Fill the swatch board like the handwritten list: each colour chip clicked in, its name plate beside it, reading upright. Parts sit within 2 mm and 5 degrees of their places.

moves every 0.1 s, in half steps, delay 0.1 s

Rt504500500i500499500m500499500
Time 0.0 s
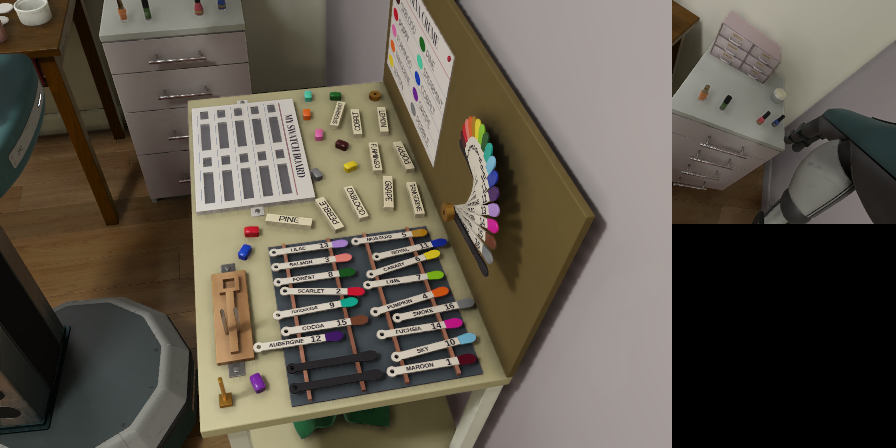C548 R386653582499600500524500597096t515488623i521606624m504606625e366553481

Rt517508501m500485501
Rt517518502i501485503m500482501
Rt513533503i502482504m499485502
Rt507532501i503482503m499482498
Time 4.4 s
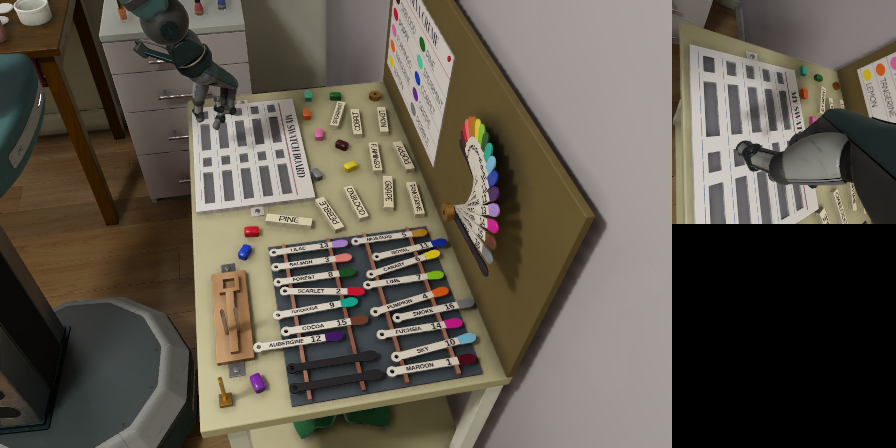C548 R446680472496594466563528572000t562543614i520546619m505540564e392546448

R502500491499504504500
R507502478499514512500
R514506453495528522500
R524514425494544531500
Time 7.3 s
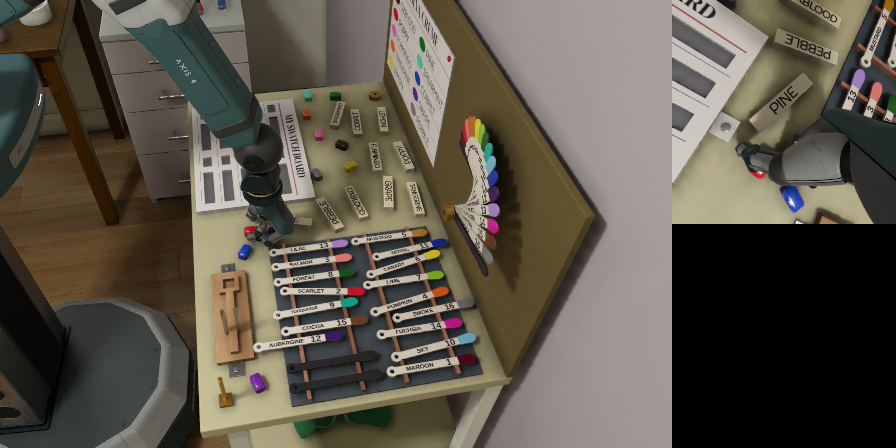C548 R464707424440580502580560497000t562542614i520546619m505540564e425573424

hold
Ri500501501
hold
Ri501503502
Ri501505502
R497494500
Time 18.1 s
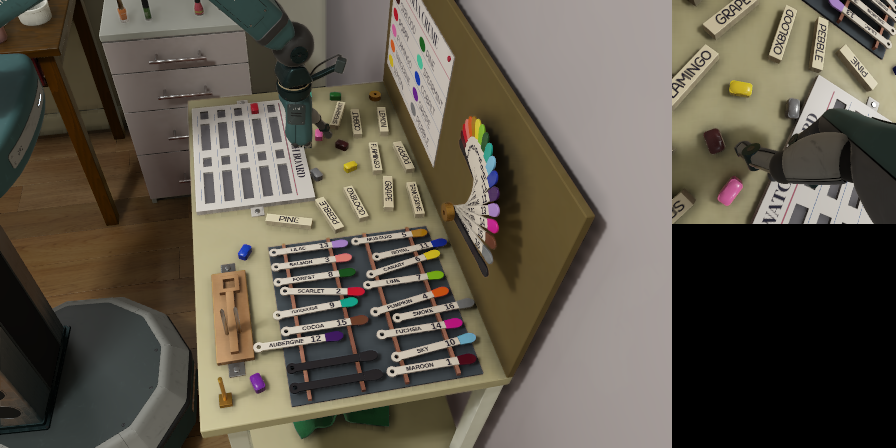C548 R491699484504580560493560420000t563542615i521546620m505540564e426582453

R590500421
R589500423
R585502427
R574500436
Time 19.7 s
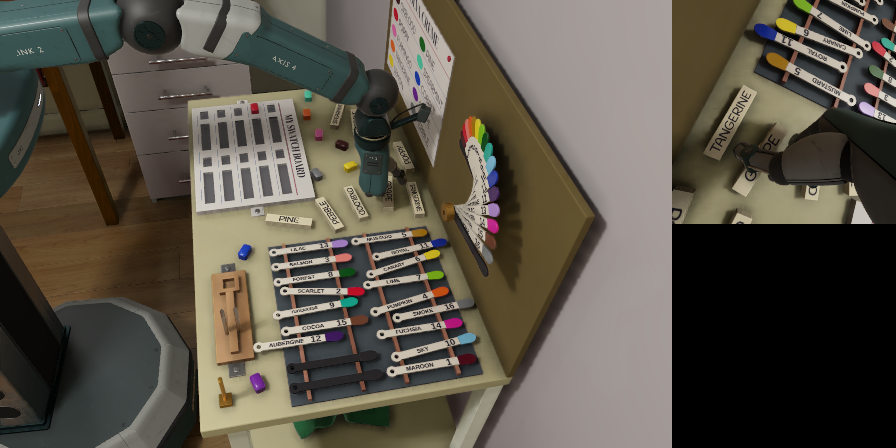C548 R523702458509580560489560421000t564539615i521546620m505540564e437607440

R500516500t500501500
hold
R500502500
hold
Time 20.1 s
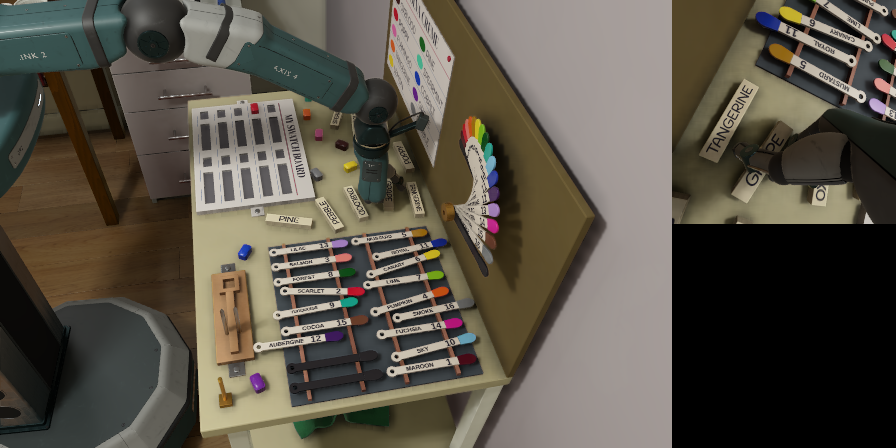C548 R523706458509580560488560421000t564540615i521546620m505540564e438610440

Rt500499500
Rt491509501
Rt491510500
Rt491510500
Rt492506500
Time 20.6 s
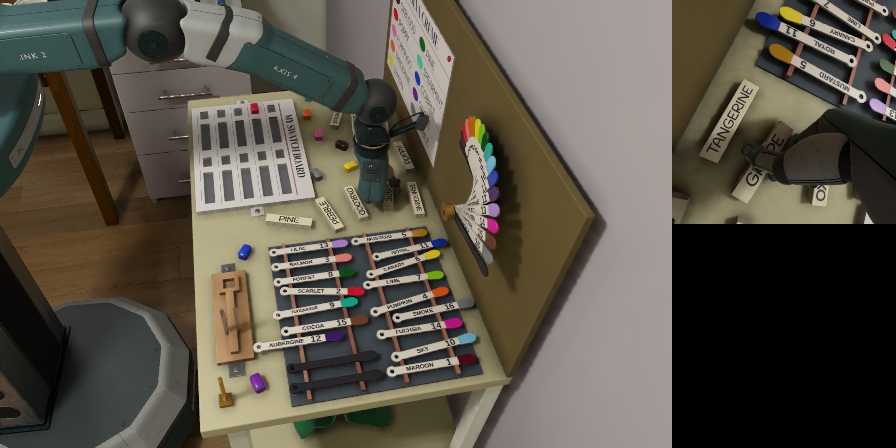C548 R523706458509580560489560421000t556548616i521546620m505540564e438610440

Rt492505500
Rt492505500i500499499
hold
Rt493505500
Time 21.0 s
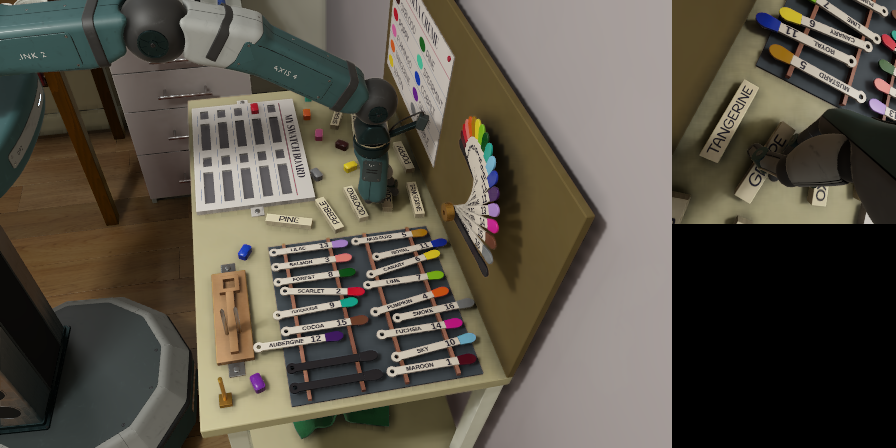C548 R523706458509580560489560421000t552550616i521545620m505540564e438610440

hold
hold
R498492499t494505500
R498480499
R493466499
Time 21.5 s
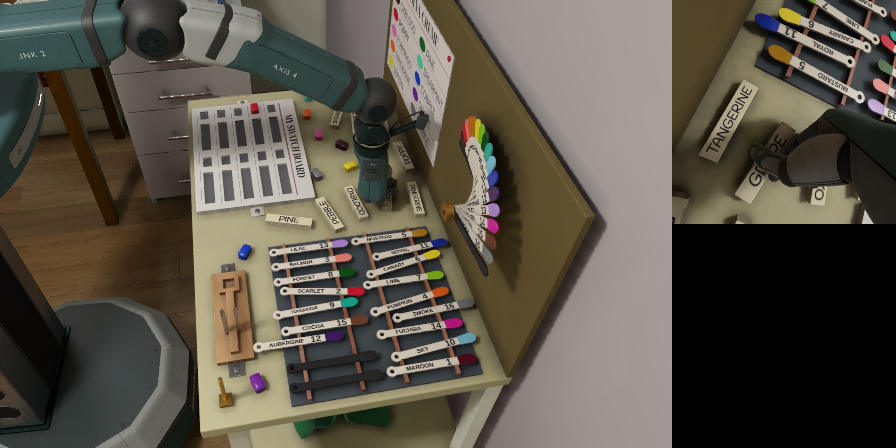C548 R523705457509580560489560421000t551551616i521545619m505540564e438609440

R482462501500498500500
R463464501500492500500
R440474501500488500500
R415484501500486500500
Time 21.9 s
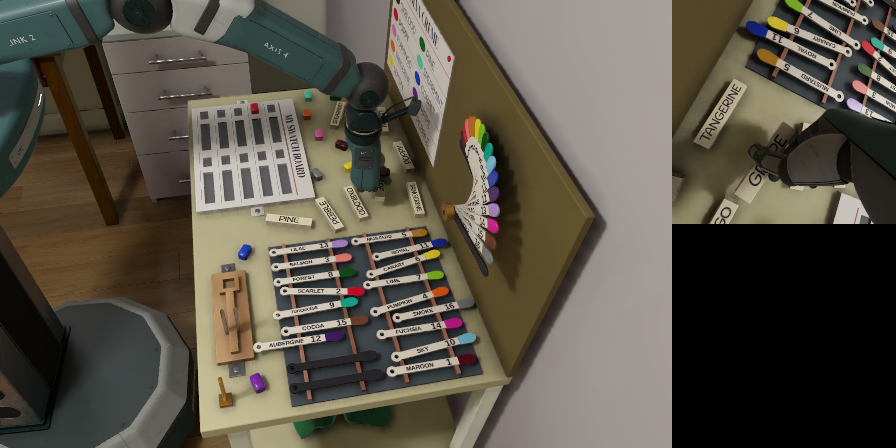C548 R515697458507580560492560421000t551551616i521545619m505540564e434593440

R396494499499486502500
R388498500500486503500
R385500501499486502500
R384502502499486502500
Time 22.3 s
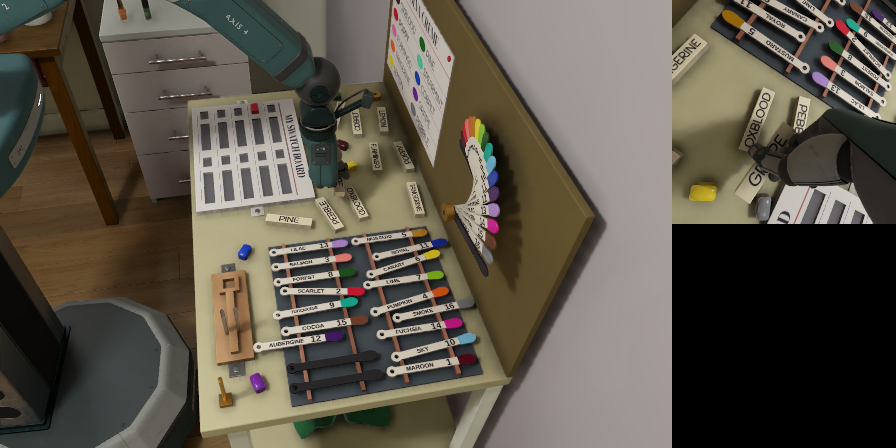C548 R492696458501580560501560420000t551551616i521545619m505540564e426575440

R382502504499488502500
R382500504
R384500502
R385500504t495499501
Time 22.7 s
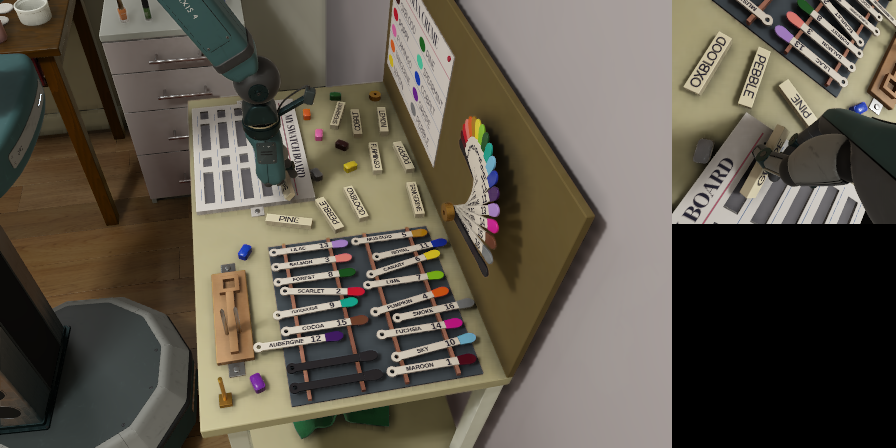C548 R471696459498580560505560420000t546554616i521545619m505540564e419566441

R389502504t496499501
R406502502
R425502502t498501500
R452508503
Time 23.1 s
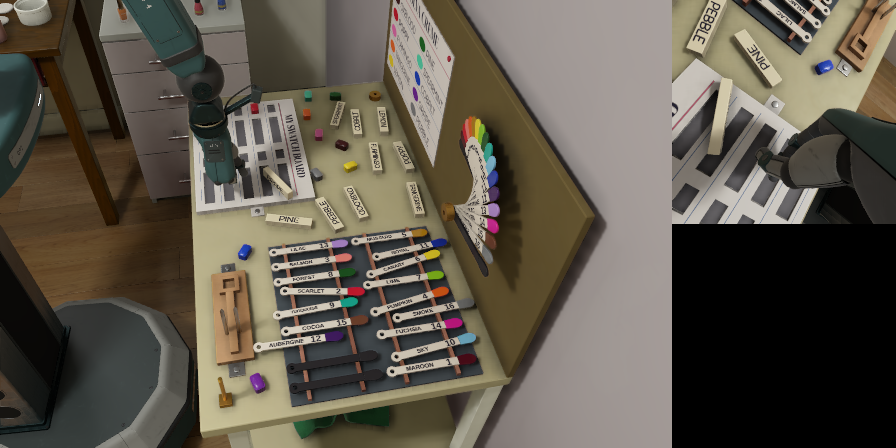C548 R447697460497580560505560420000t542554617i521545619m505540564e409557443

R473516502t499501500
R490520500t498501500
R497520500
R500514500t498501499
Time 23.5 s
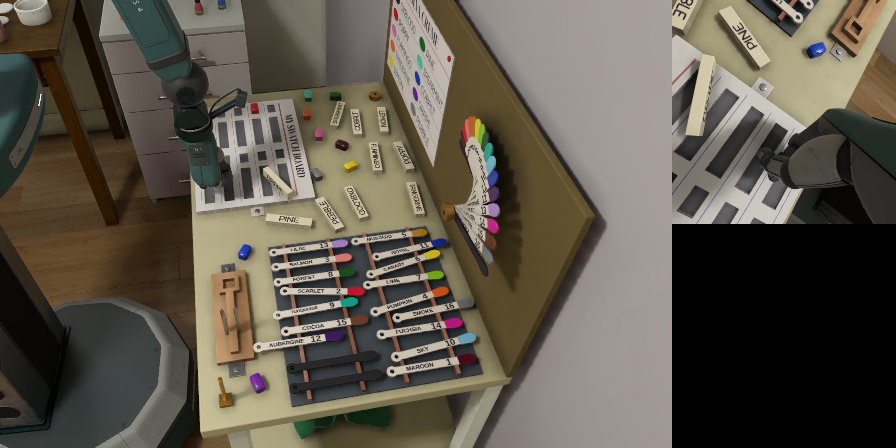C548 R444700460497580560504560420000t540555617i521545619m505540564e411558444

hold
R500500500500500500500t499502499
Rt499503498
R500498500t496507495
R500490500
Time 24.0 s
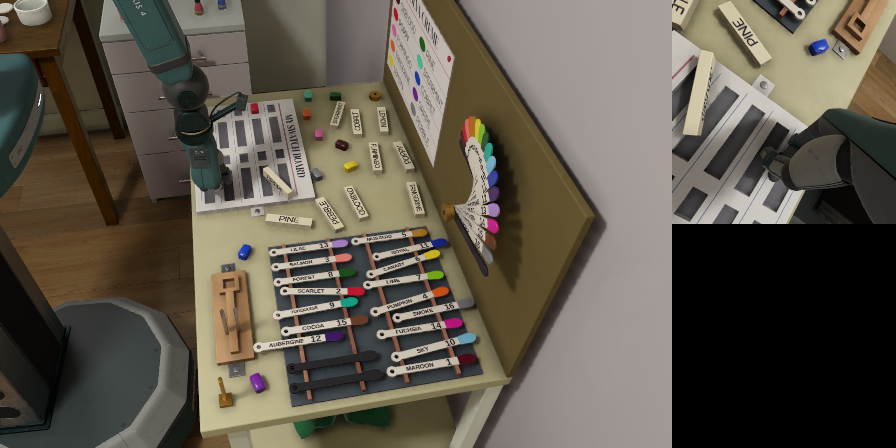C548 R444701460497580560504560420000t538558615i521545619m505540564e412559444

R503478500500498500500
R518468499500488500500
R538464500500476500500
R564468500500462500500
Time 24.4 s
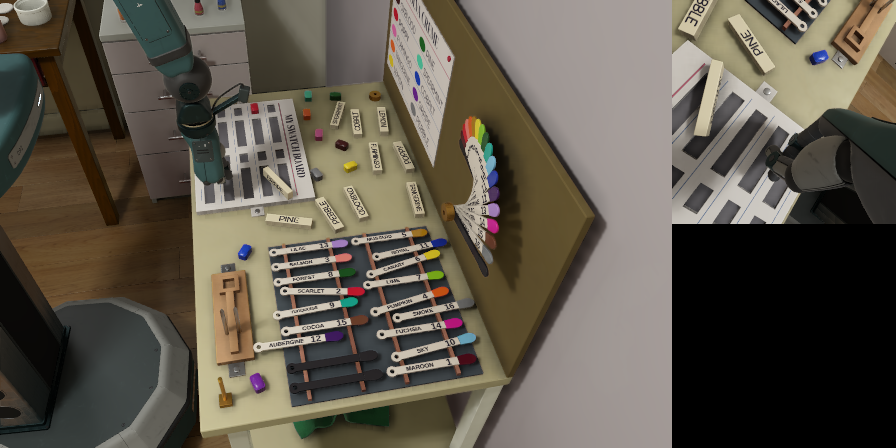C548 R447695460492580560511560421000t536561612i521545619m505540564e409556443

R583478502500450500500t500502499
R591490501500446500500
R590498502500446500500
R576500501500456500500
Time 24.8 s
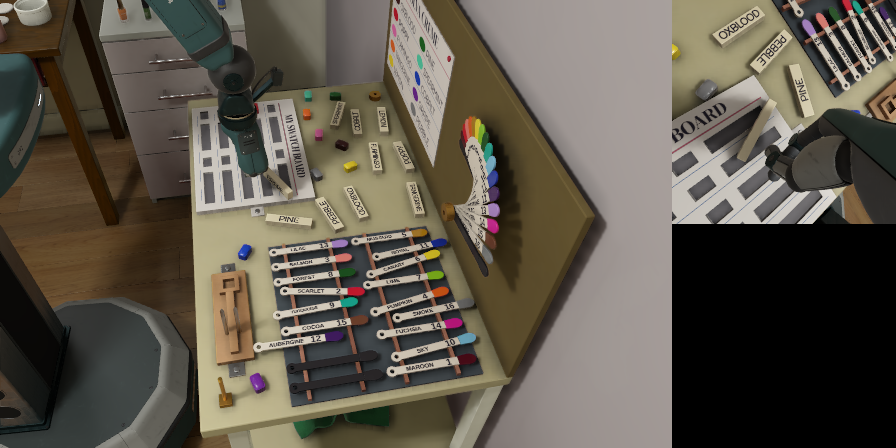C548 R465692460470580552539560431000t537561612i521545619m505540564e415561441

R554500502500468500500
R527500501501484498500
hold
R500500500
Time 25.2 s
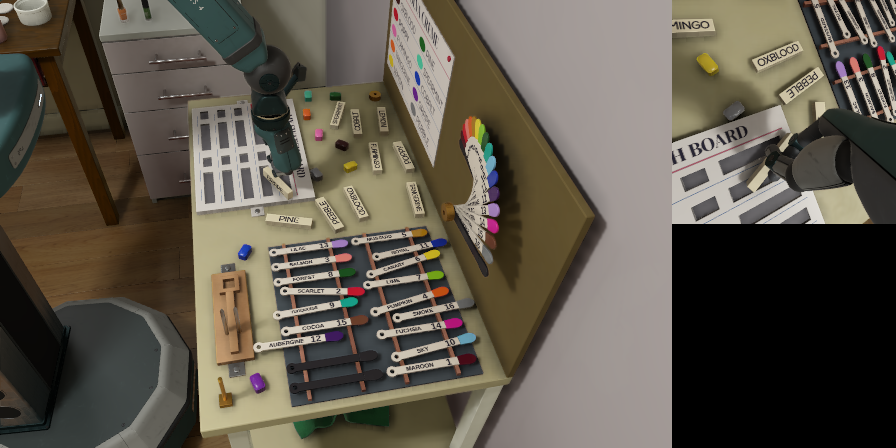C548 R472692460463580547549560437000t537561612i521545619m505540564e418565441

R500500500500500500500
hold
Rt493499502i500509505
Rt499483509i500516506
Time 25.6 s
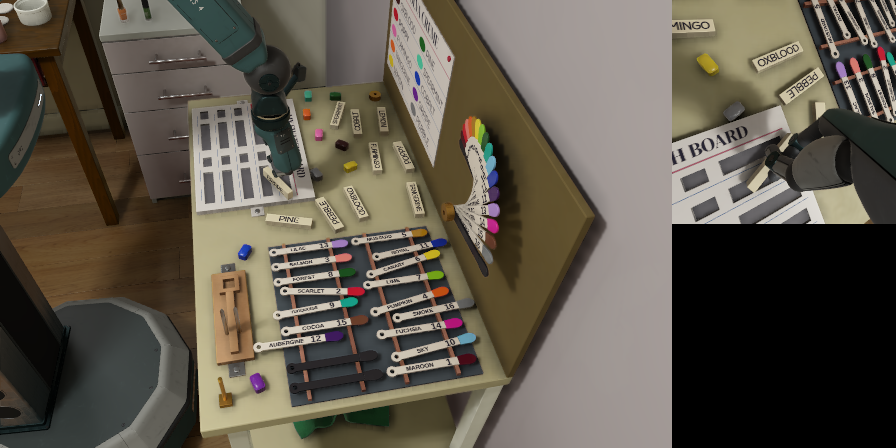C548 R472692460463580547549560437000t536561613i521547621m505540564e418565441

Rt499483509
Rt499486506i500509502
Rt501494502
Rt502496501
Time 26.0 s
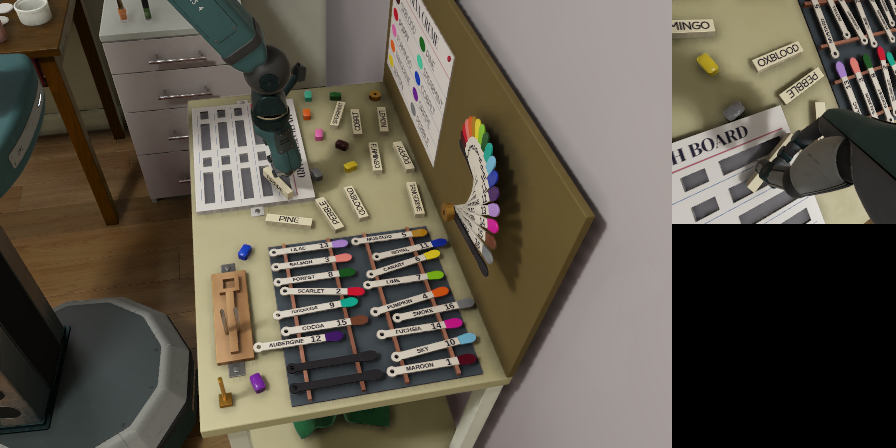C548 R472692460463580547549560437000t534545621i521561625m505540564e418565441

Rt504497501
Rt505498500
Rt506499500
Rt506500499
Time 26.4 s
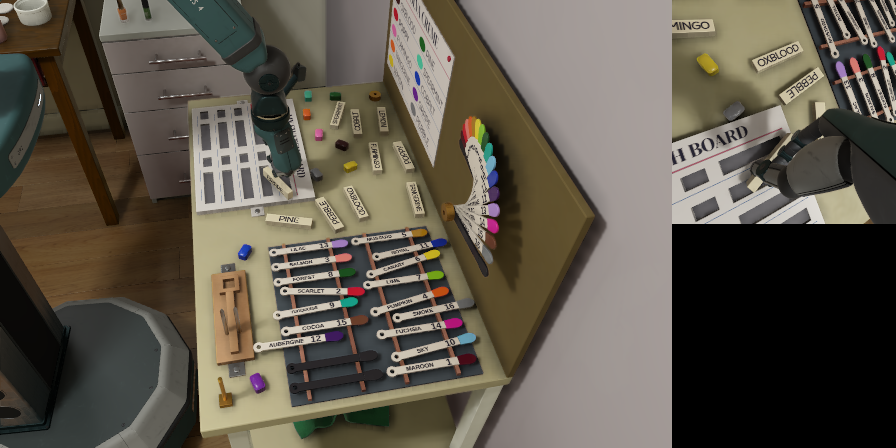C548 R472692460463580547549560437000t540541622i521562625m505540564e418565441

Rt506500499
Rt506500499
Rt506500498
Rt499500500
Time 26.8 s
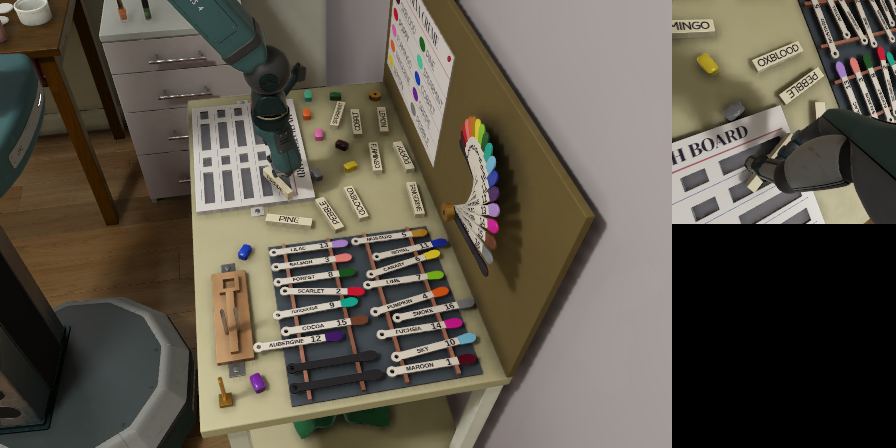C548 R472692460463580547549560437000t548541620i521562625m505540564e418565441

Rt506500498
hold
Rt506501498
Rt505501498
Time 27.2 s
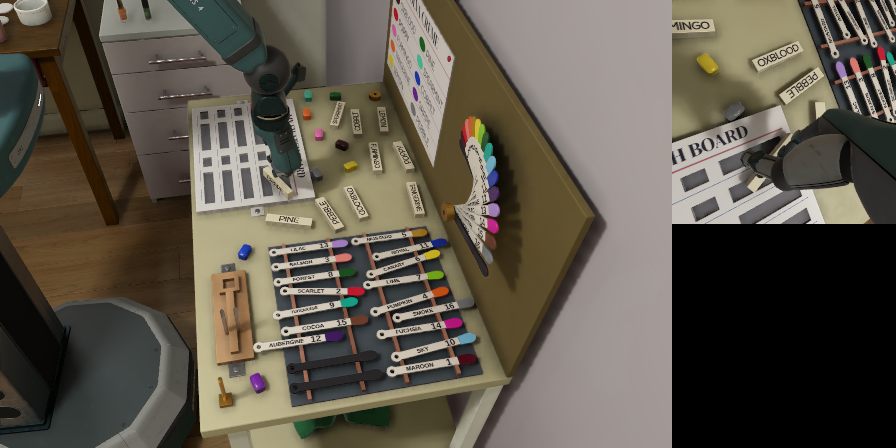C548 R472692460463580547549560437000t554541618i521562625m505540564e418565441

Rt506501498
Rt506501498
Rt505501497
hold
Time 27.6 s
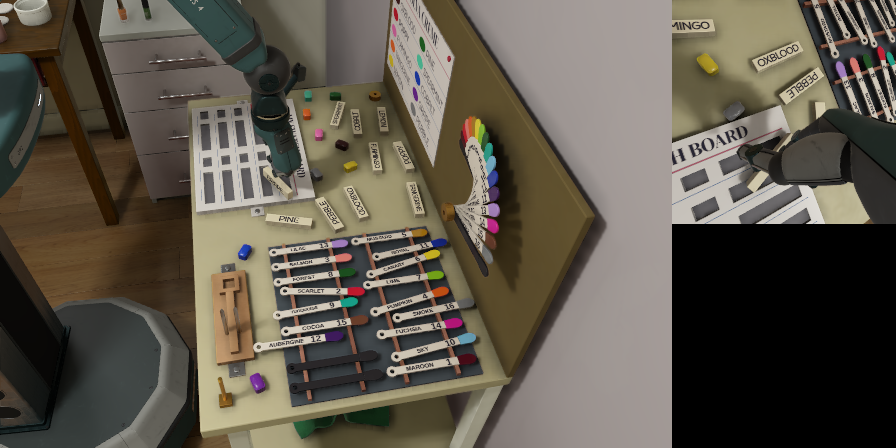C548 R472692460463580547549560437000t561542616i521562625m505540564e418565441

Rt502500499
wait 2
R500510500
R500520500
R500522500
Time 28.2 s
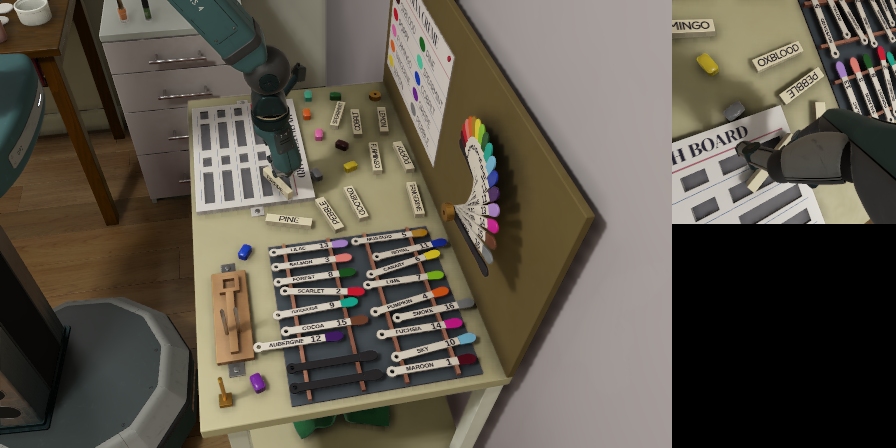C548 R472694460463580547549560437000t563542615i521562625m505540564e419567441

R500516500
R500508500
R502504501
R505502504i501502500
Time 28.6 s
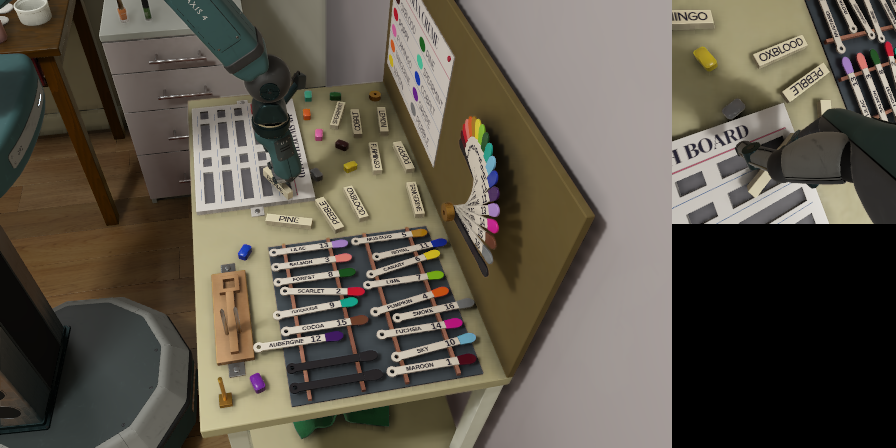C548 R472697460463580547549560437000t563542615i521561625m505540564e420568441

R508500506i501503501
R509502507i502505501
R509504507i501506502
R509504507i501508502
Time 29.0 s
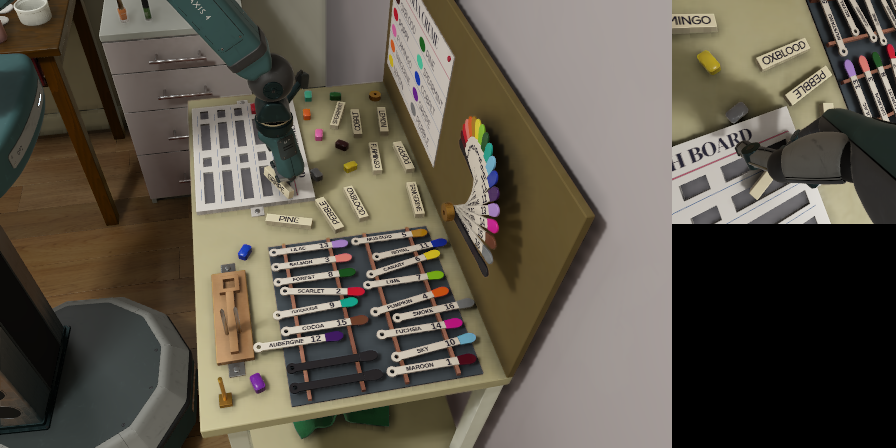C548 R473697461463580547549560437000t563542615i521560625m505540564e421569442

R508506506i500510503
R506508505i499510502
R506508505i498504500
R508506506i499495499
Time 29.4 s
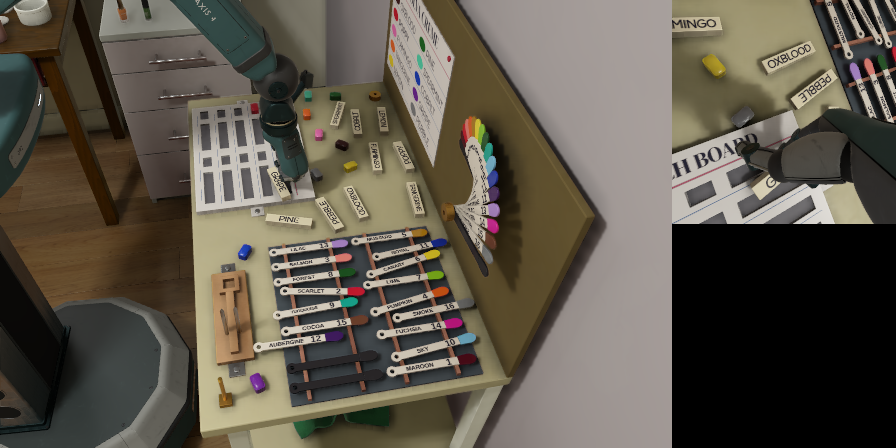C548 R475698462463580547549560437000t563542615i521570627m505540564e422571443

R508506506i500493499
R508502506i501494499
R508498506
R505496504
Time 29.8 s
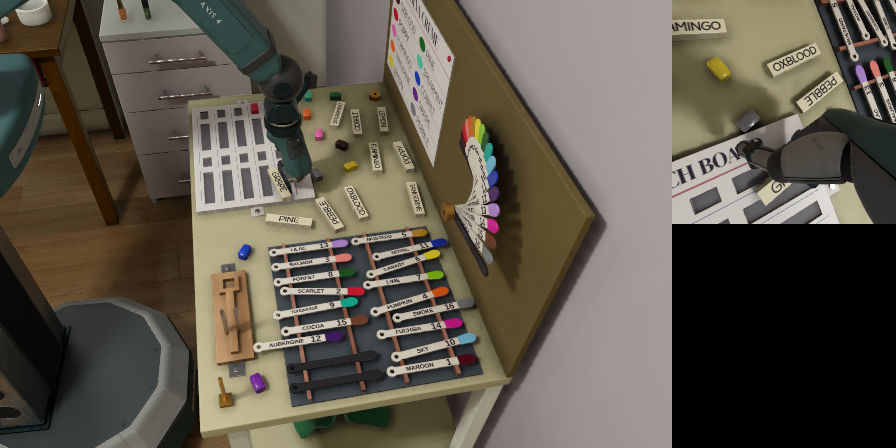C548 R477699464463580547549560437000t563543615i521564626m505540564e423572443

R502496501
R500488500
R500480500
R500476500
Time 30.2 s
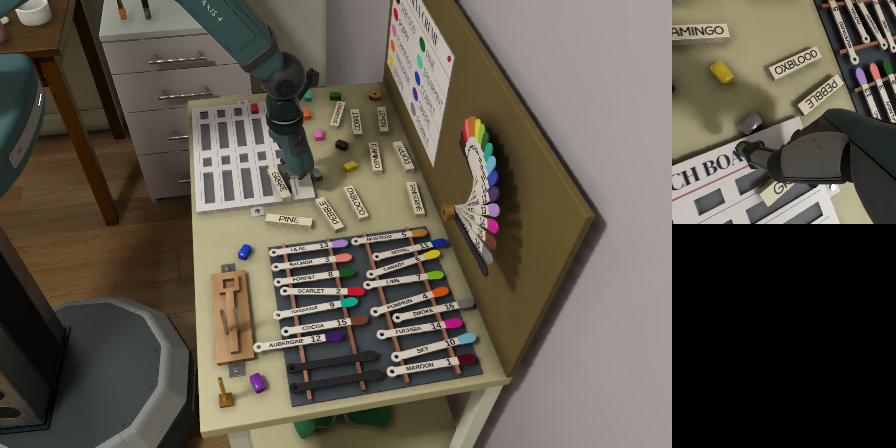C548 R477697464463580547549560437000t563542615i522563626m505540564e422571444

R500476500
R500484500
hold
hold
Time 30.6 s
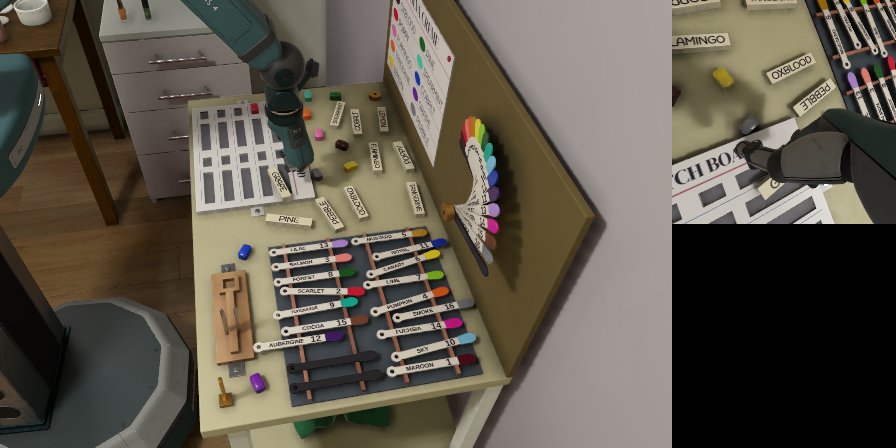C548 R477693464463580547549560437000t563542615i522563626m505540564e421569443

hold
R489500491500512500500
R478500483500524500500
R469500475500534500500
R465502473500540500500
